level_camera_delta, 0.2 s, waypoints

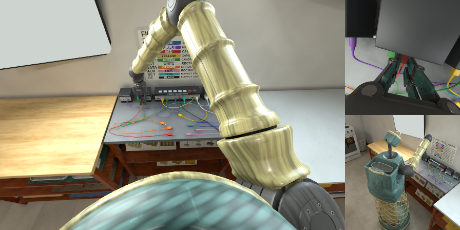R -211 653 710, 0 100 1, 100 0 4, 17. Base. Head -24 49. Camera 703, 0 75 66, 100 0 0

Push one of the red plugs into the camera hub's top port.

R499501509500500500483 B500500500
